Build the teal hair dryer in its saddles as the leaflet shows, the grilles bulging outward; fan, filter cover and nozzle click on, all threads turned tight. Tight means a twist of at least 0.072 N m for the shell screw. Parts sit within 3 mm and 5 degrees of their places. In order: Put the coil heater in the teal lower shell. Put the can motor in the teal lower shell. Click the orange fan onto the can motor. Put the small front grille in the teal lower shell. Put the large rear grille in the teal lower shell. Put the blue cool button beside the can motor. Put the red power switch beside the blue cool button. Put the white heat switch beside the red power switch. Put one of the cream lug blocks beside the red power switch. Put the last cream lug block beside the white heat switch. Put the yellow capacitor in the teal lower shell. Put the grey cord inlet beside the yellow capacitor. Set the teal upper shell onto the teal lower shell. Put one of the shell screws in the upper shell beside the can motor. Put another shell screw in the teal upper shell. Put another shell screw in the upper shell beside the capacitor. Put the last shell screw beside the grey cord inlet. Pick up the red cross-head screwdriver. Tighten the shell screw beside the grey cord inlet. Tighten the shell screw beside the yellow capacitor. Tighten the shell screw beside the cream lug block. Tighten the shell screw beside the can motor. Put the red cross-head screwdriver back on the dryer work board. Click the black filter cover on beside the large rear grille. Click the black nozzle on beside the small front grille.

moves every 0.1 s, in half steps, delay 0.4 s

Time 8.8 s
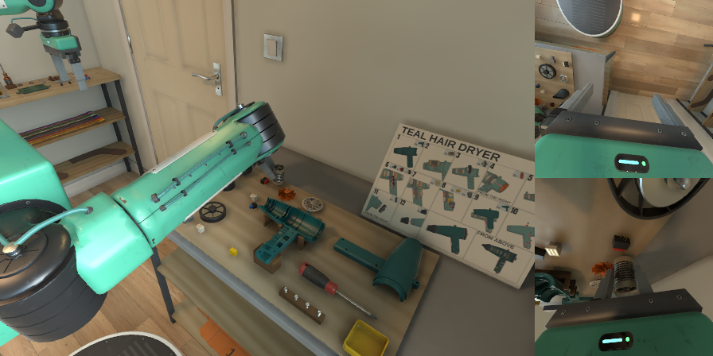C536 R510649462556582491516500599037e496569383 L363574462500600500423500564110e274527438

R519464425517520562500
R518472418520522565500
R515478415523524566500e584534364
R513482414526524565500e571540358
R511484415530522563500
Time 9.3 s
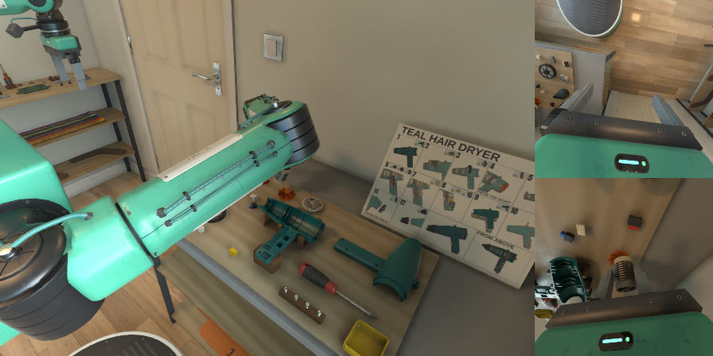C536 R513639451524597494528499596037e510563368 L363574462500600500423500564110e274527438

R510488413532522563500
R509496415533522560500
R507502421534522556500
R504506432530518546500e500552387
R504508447523514534500e494538415
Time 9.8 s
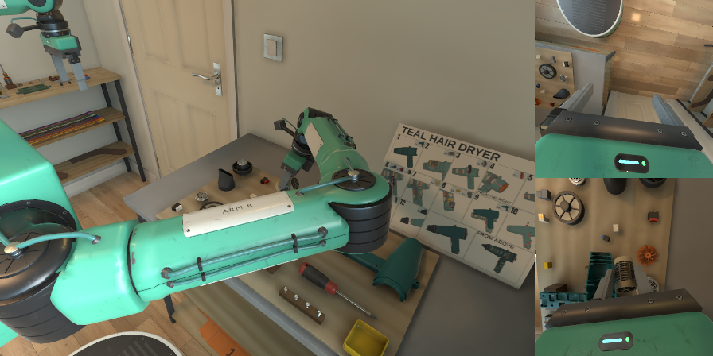C536 R516633428466592521548499587037e532572329 L363574462500600500423500564110e274527438

R501510470514508520500
R499510485509504512500
R498504494
hold
hold
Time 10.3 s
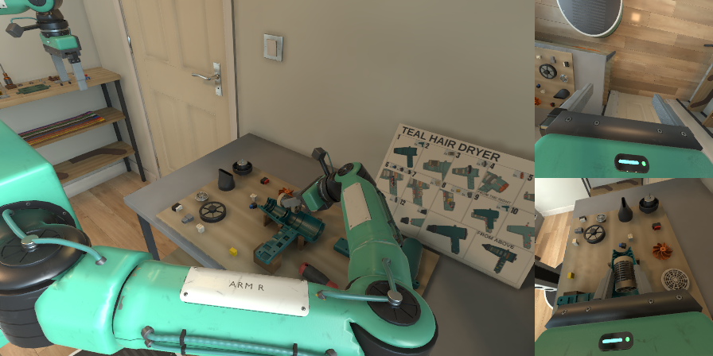C536 R518635410438560551563500578037e534589292 L364574462500600500423500564110e274527438

hold
hold
hold
R498500501
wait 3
R491498504
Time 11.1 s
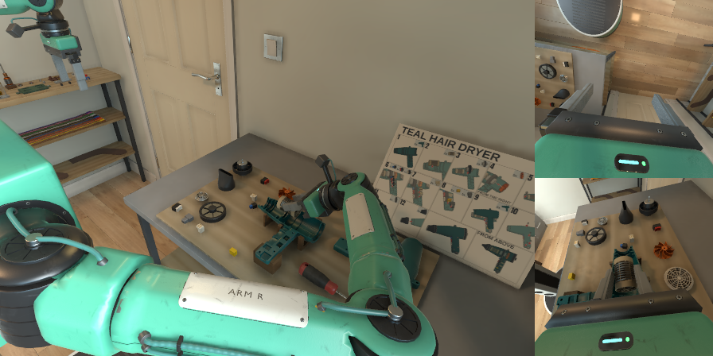C536 R518636409437558552564500577037e534590291 L364574462500600500423500564110e274527438

R482500513
R471504524
R464508529500498500500
R467512525
R477516517
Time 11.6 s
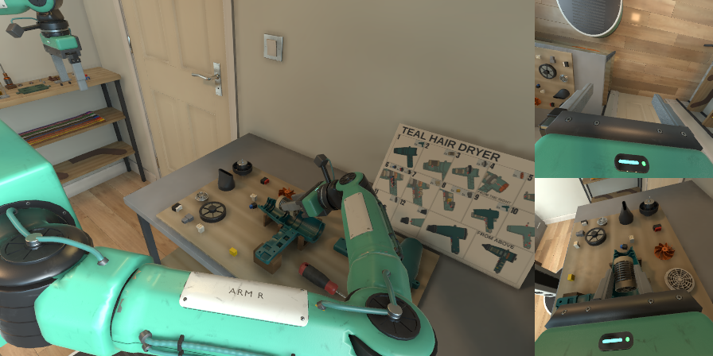C536 R516636411437558552564500577037e534590292 L364574462500600500423500564110e274527438

R488514507
R497510499
hold
R499500498
hold
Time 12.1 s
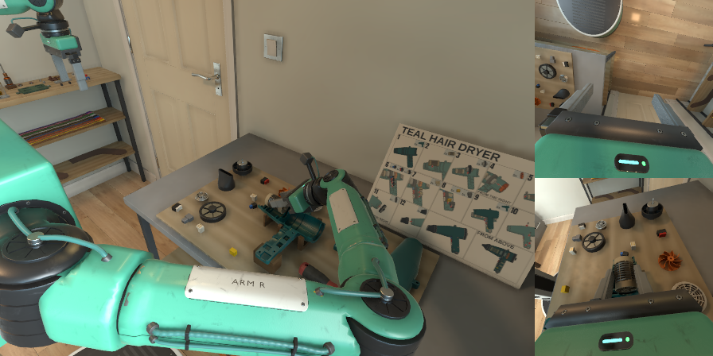C536 R510640417437558551563500578037e534592298 L364574462500600500423500564110e274527438

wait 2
R499500498499498498500
R500502500
R500504500
R499506498
R499508498
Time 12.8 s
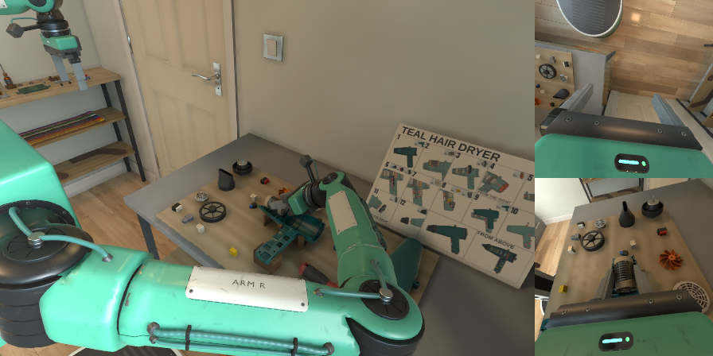C536 R510641417437558551563500578037e534593298 L364574462500600500423500564110e274527438

R497508499
R497506499e500500506
R499506498e501496508
hold
hold
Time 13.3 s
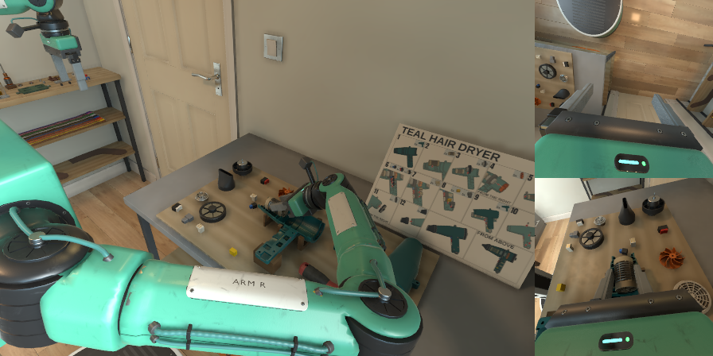C536 R510643417437558551562500578037e534594299 L364574462500600500423500564110e274527438

hold
R499502498500500500513
hold
hold
hold
R499490498
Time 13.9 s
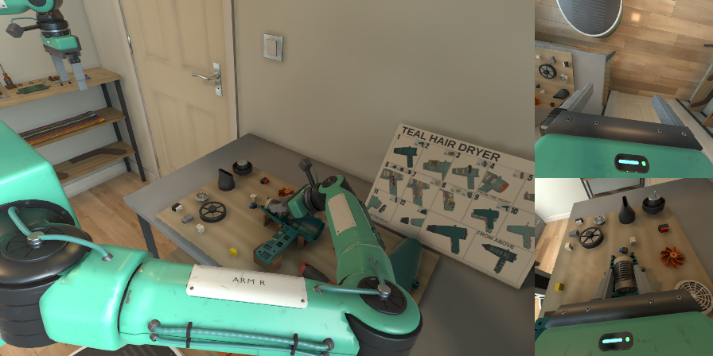C536 R510644417437558551562500578037e534593299 L364574462500600500423500564110e274527438

R502480495
R504476494
R504476494
R502476499497500499500
R499474509495498493500
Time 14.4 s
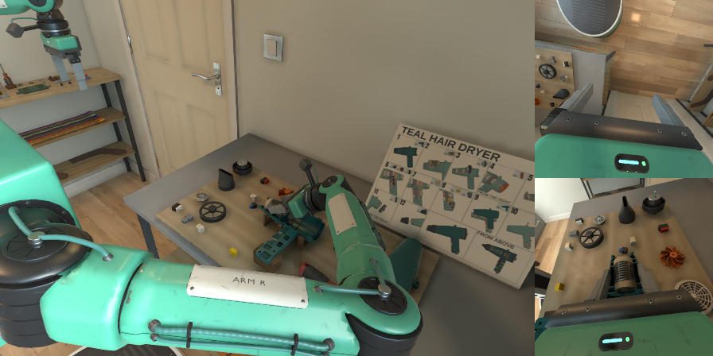C536 R510643417437558551562500578050e534593298 L364574462500600500423500564110e274527438

R490474525491492486500
R478480544486488480500
R467490566481484471500
R456500583478480463500e487452637
R452506593478478459500e470448654
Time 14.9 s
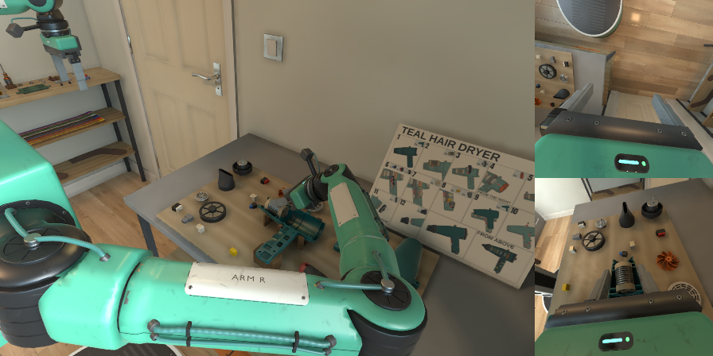C536 R511637418438562548561500579050e535590299 L364574462500600500423500564110e274527438

R452506595478478459500e453446654
R452508593479480456500
R452508593483480455500
R450508594485478454500
R452508593487478454500
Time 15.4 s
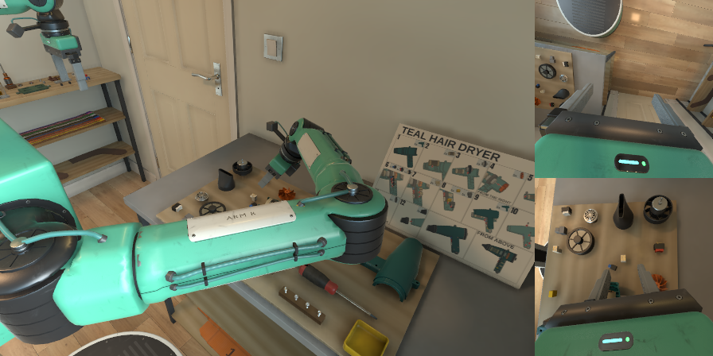C536 R500636439455586524546500589050e532579330 L364574462500600500423500564110e274526438

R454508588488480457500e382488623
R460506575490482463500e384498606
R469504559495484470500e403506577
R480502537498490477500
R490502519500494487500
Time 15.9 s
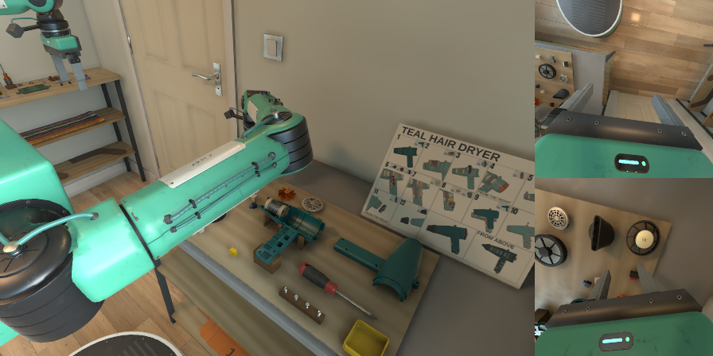C536 R487639466493600502527500596050e508569371 L363574462500600500423500564110e274527438

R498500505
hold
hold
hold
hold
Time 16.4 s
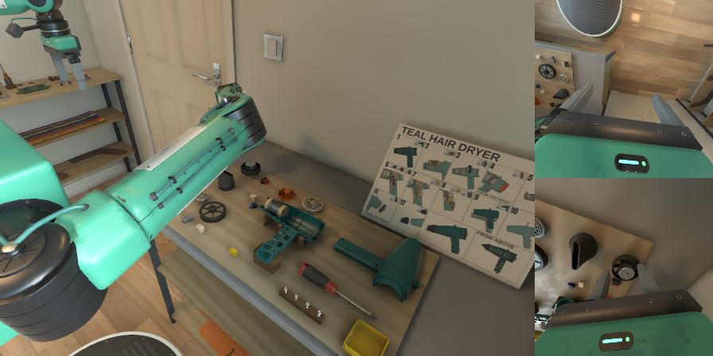C536 R480641479514599498516500599050e486569389 L363574462500600500423500564110e274527438

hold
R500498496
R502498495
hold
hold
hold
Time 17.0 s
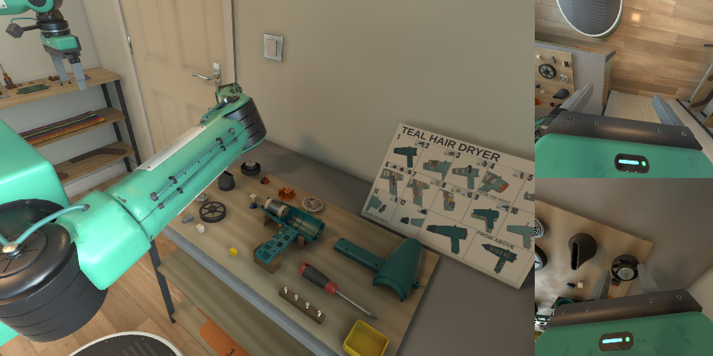C536 R480641479514599498516500599050e486569389 L363574462500600500423500564110e274527438

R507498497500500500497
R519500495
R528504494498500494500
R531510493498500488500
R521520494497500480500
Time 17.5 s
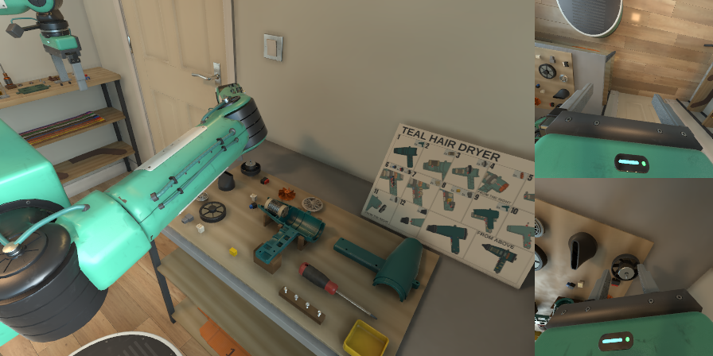C536 R481641478514599498516500599049e487569389 L363574462500600500423500564110e274527438

R511528496497500475500
R501528497497500480500
R501524497499500485500
R501516497499500492500
R500508496
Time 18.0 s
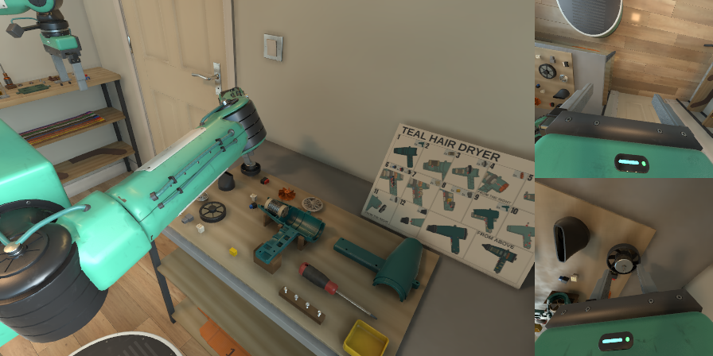C536 R487645478525597496516500599047e486570390 L364574462500600500423500564110e274527438

R500502496
hold
hold
R499498498500500500477
hold
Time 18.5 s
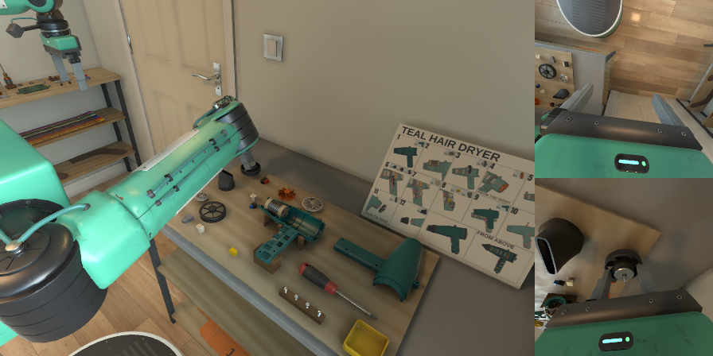C536 R488650478534594494517500599047e482573392 L364574462500600500423500564110e274527438

hold
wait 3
R500490496e494494502
R500482496
R501476497
R500472496501500504500
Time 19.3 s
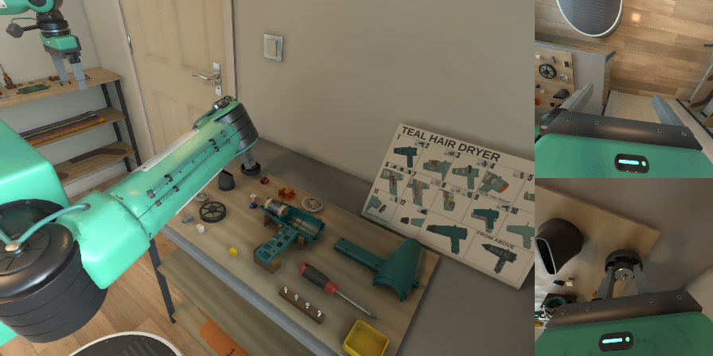C536 R488650478534594494517500599035e482574392 L363574462500600500423500564110e274527438

R507460489504504509500
R517450477504508518500
R528444460507510529500
R537444444508512540500e587470431
R545450427511516545500
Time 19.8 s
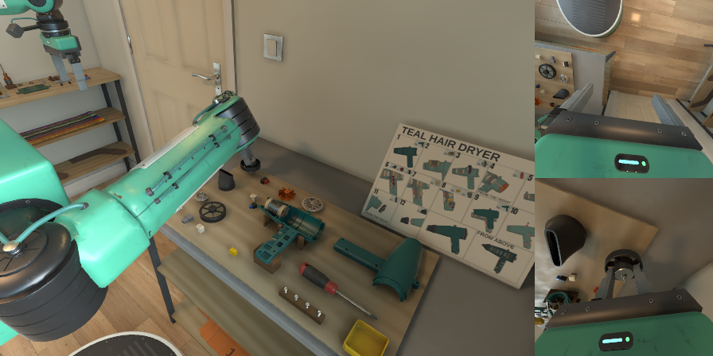C536 R488645477532595494517500599035e482570392 L363574462500600500423500564110e274527438

R548460416512518549500
R551472408515516550500
R550478406516516548500e593528373
R550484404516516548500e579532368
R548488405518516547500
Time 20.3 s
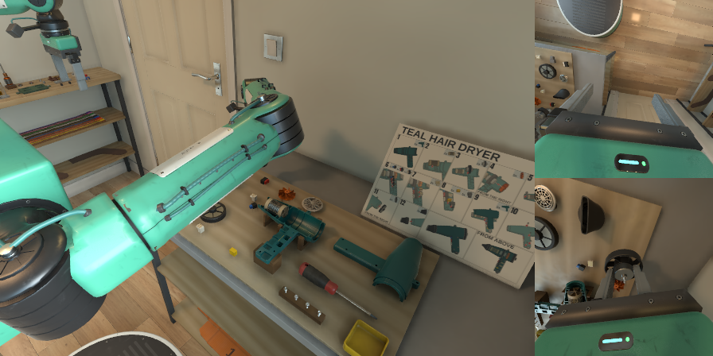C536 R497631463499600501529499596035e504562375 L364574462500600500423500564110e274527438

R547494403519516546500
R544498402521516545500
R544502402524518547500
R541506404526518546500e514562367
R537516409528518545500e503560382
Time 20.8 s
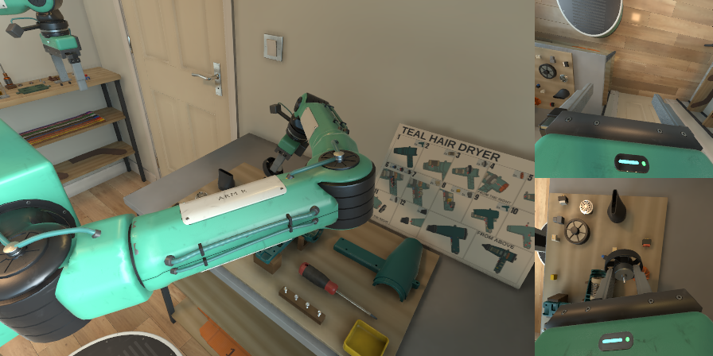C536 R510626438457588520543500590035e528570338 L363574462500600500423500564110e274527438

R532526420529516543500e492556394
R524532438527514537500e488558423
R515532456521512528500e487556449
R508526476513506517500e488548474
R500516489505502509500e493532492
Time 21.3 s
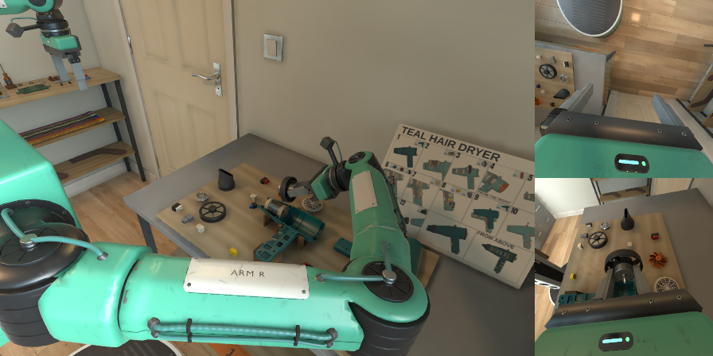C536 R522629413432555548557500582035e535587300 L364574462500600500423500564110e274527438

R497508497
hold
hold
hold
hold
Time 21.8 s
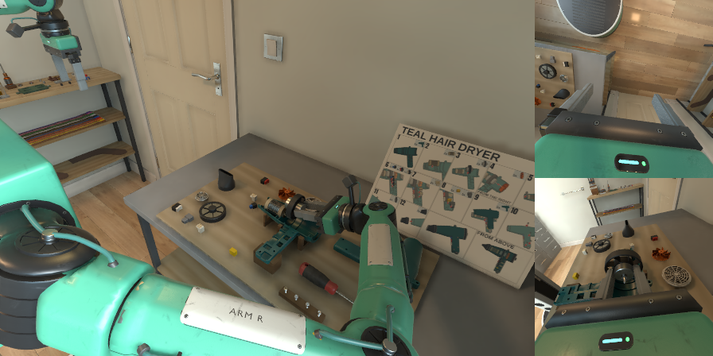C536 R525636404427534559563501578035e532600287 L364574462500600500423500564110e274527438

R497496499
R496496501
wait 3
R497504499
R497512499
R499518498e496524508
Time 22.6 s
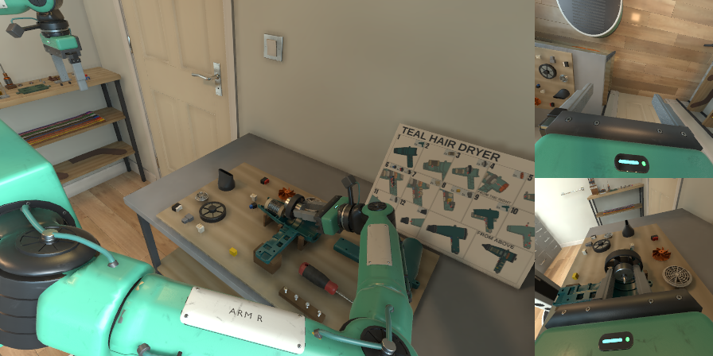C536 R525636405427534559563501578035e532600287 L364574462500600500423500564110e274527438

R499522498503498501500e495528508
R499518498e496522508
R499508498500500500500e498516505
R497504499
hold
hold
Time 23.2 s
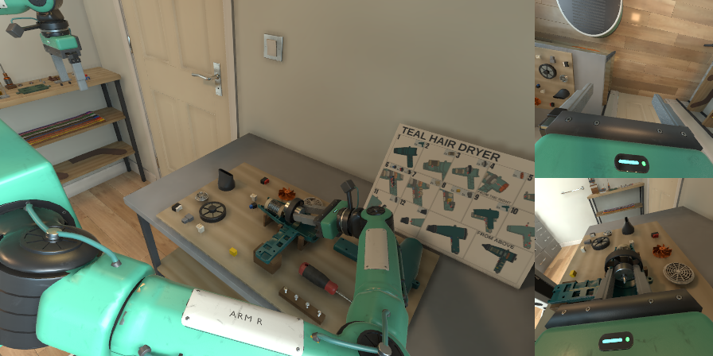C536 R525641405426534559563500578035e531604288 L364574462500600500423500564110e274527438

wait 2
R499500498
R499504498e497514503
R497506499e495520504
R497506499e495518504
R497506499
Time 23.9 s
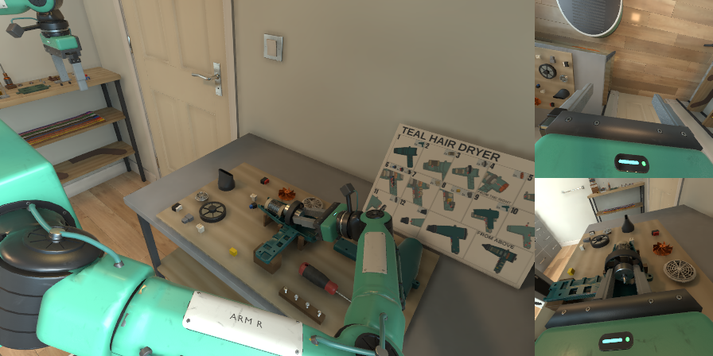C536 R525642405426534559563500578035e531606288 L364574462500600500423500564110e274527438

R498508501
R500508500
R497506499
R497506499
R499504498
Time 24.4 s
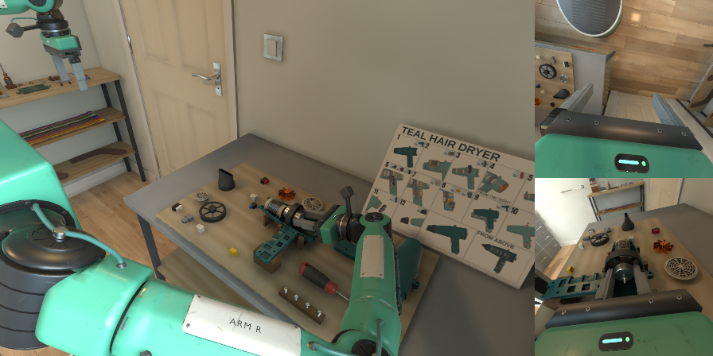C536 R525644404426534559562500578035e530609288 L364574462500600501423500564110e274527438

hold
hold
R500498500500500500500
hold
hold
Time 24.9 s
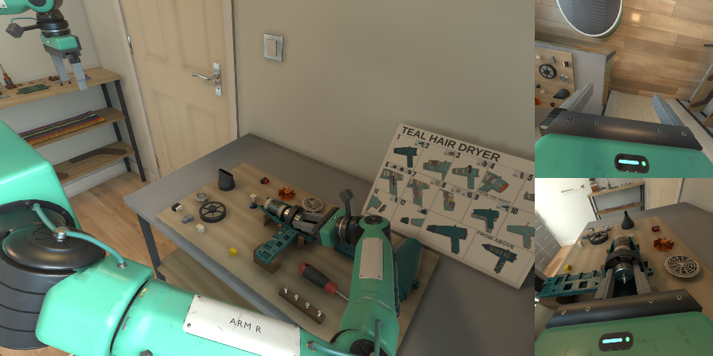C536 R525646405426533559562500578035e530610289 L364574462500600501423500564110e274527438

hold
R499498498500500500500
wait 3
R497498499500500500510
R497498499500500500506
hold
R501492497
R504484494499502498500
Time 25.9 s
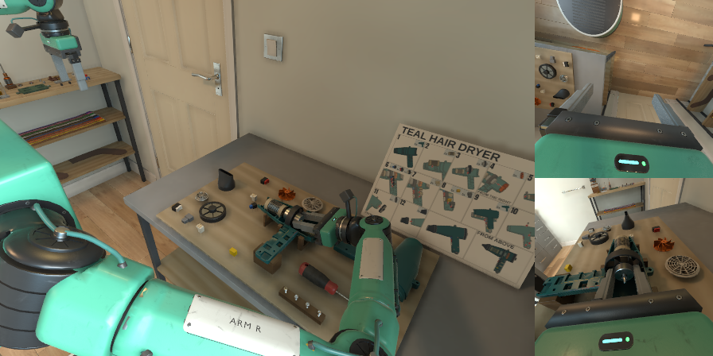C536 R525646405426533559562500578035e530610289 L364574462500600500423500564110e274527438

R504480494
R504480494
R504472499497498497500
R505460502495498493500
R501448515491498486500
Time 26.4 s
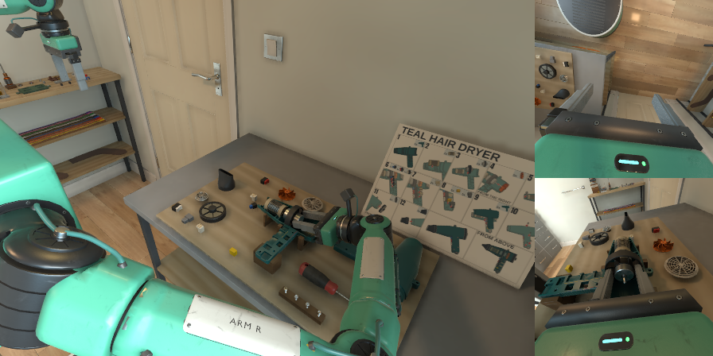C536 R526645404426533559563500578041e530609288 L364574462500600500423500564110e274527438

R496444529483494477500
R490452548474490465500
R484466566467490452500
R481484575464488445500e511434615
R482500577464488443500
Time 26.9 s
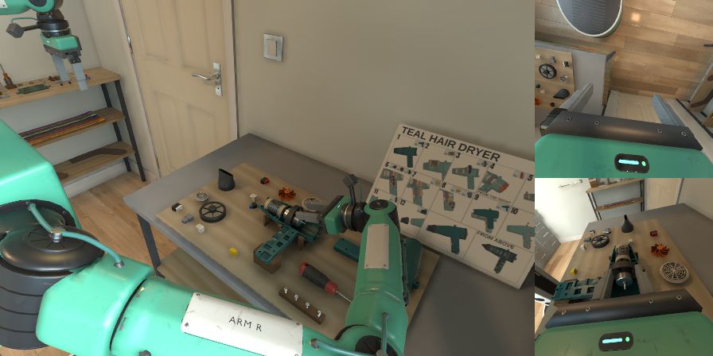C536 R527634406429543555561500579041e532602291 L364574462500600501423500564110e274527438

R483514579466488442500
R482526577465488441500
R481538574467488442500
R482552571473488444500
R485560561477490451500e446486618
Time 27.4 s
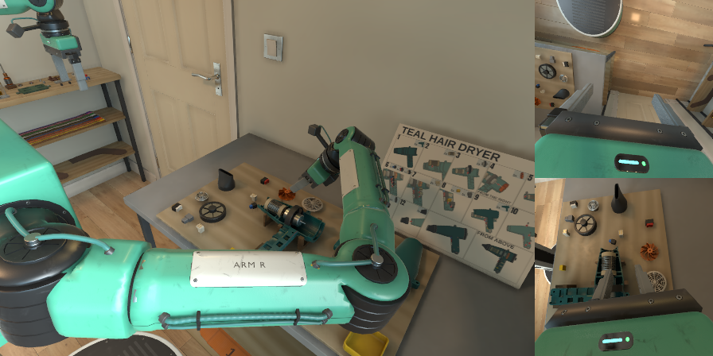C536 R523629423451582531553500585041e534589315 L364574462500600501423500564110e274527438

R488560547481492460500e447496599
R492552529488494473500
R495540515494496483500
R498522505
R498508501499500498500
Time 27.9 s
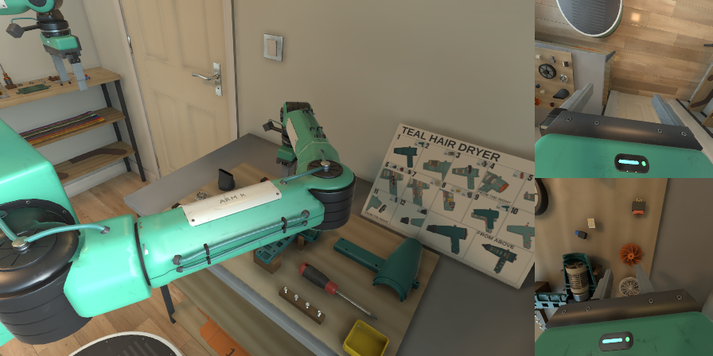C536 R519641444499600501544500590041e523580351 L364574462500600500423500564110e274527438

hold
hold
hold
hold
hold
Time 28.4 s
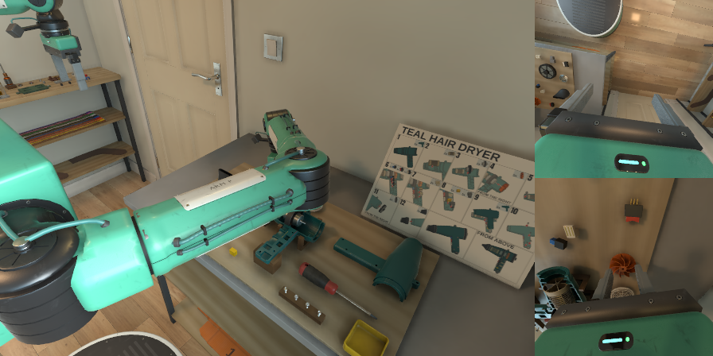C536 R518650449514599494541500591041e517582361 L364574462500600500423500564110e274527438

R502500495
hold
R500498496
hold
hold
R501498497500500500529
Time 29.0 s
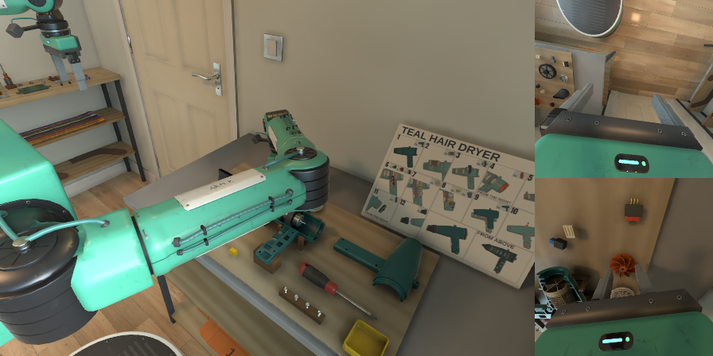C536 R518651449514599494541500591041e517582361 L363574462500600500423500564110e274527438

hold
hold
hold
R499500496
R499504496498500494500
R499508496495500487500
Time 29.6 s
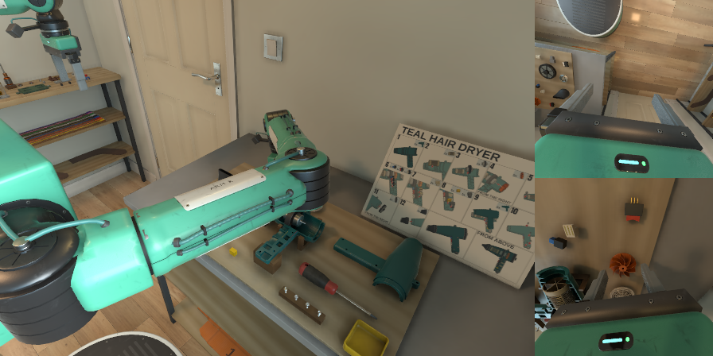C536 R518650449514599493541500591070e517582361 L364574462500600500423500564110e274527438

R497516497493500481500
R495522498492498478500
R497524497493498481500
R499520496496500489500
R500514496
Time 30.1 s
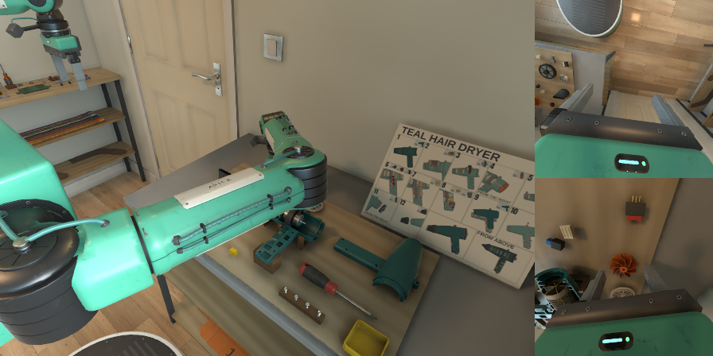C536 R518652449520598491542500591070e516582362 L364574462500600500423500564110e274527438

R499508498
R499502498
hold
hold
hold
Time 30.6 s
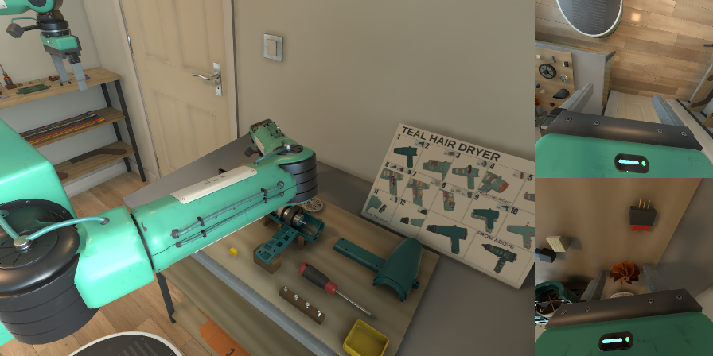C536 R517658448531594486541500591070e513584367 L364574462500600500423500564110e274527438

R501498497500500500476
hold
hold
hold
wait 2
R499490498 L509502495500508500460
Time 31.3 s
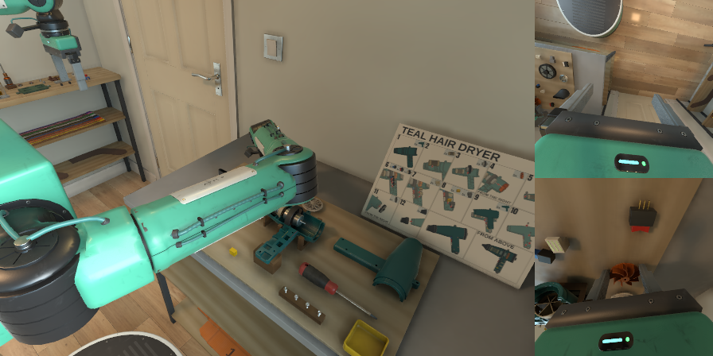C536 R517658449531594486541500591055e513584367 L363574462500600500423500564110e274527438

R499480498e498484501 L518508491500518500460
R501478497 L532514488500532500460
R500476496501500502500 L546520485500546500460
R502466493503502507500 L558528483500558500468
R504448488507502512500 L565532480499566498500
R508432476511504524500 L567532479499568498500
R510424464515506535500 L567532479501568497500
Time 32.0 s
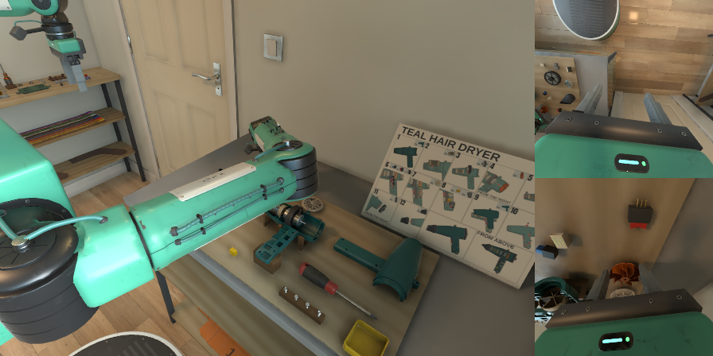C536 R517655449531594486541500591055e513581367 L367576461500600500433500574070e277525440

R516430447521508545500e555490402 L568532477501568497500
R520438435527510554500 L567532479499570498500
R523448425530512557500 L567530479500570500500
R523460419532512556500 L567532479502568499500
R524470416533510558500 L568534481501568497500
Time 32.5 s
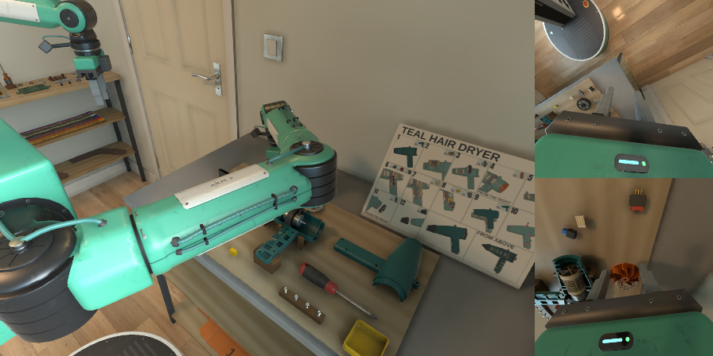C536 R519638443509599496544500590055e524576349 L387586456500600500495500600038e297519451

R523478414534510558500 L566532482499568498500e578516537
R522488417536510557500 L566532482499568498500e578536548
R521498419536510555500 L566534482499568498500e578538543
R520514428535510553500 L564534482499568498500e580528530
R517528438533510548500 L563534481499570498500e581524521
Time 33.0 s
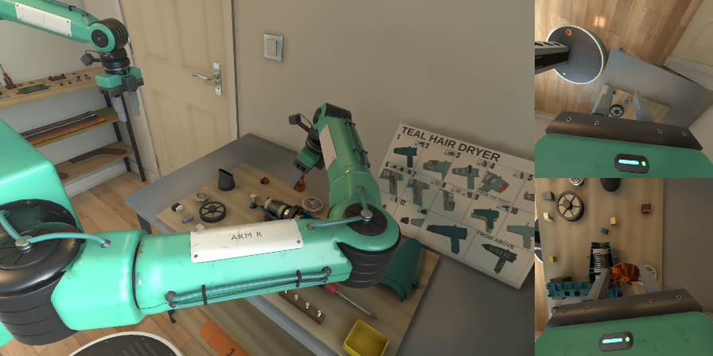C536 R524627424464590523552499585055e534584319 L404595452500600500553500585038e314519458

R512542453527508539500 L566532482499570498500e581530521
R506548470521506526500 L564532482501568497500e576566538
R501540487512504515500 L556532483499560498500e565614555
R499530496505502507500 L535524491499542498500e544618550
R496520500 L513510500499520498500e520566525
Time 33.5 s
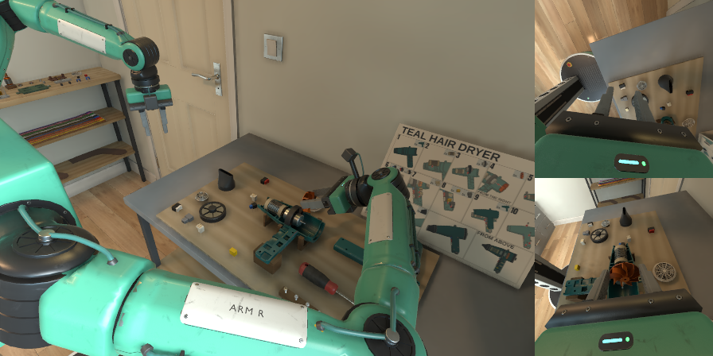C536 R531630402430546555561500579055e532601286 L425605446500600500596501527038e340528468

R495508498 L499500498e507520506
hold
hold
L498498501
hold
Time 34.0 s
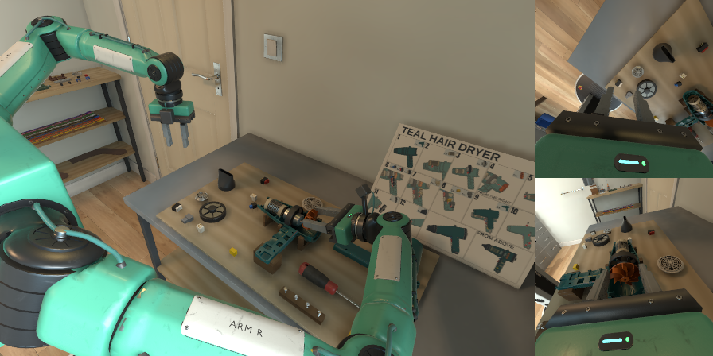C536 R532639400427534560563500577055e530605285 L436611444500600499599500488038e350548477

hold
R494496502 L496498500
L494496500
hold
R496498501
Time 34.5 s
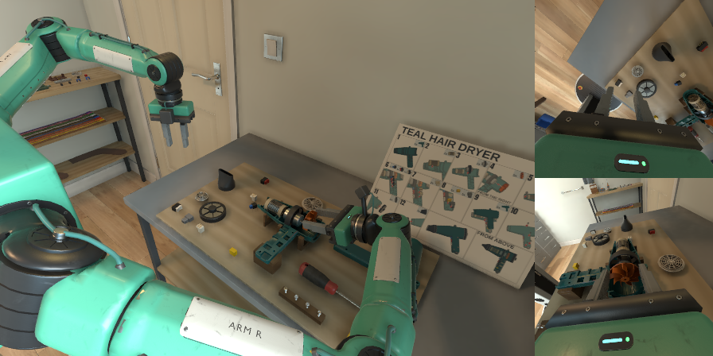C536 R532639399427534560563500577055e530606285 L436611443500600499599500488038e350548477

hold
hold
hold
R497496499 L496498501502498499500
L493496505502496499500
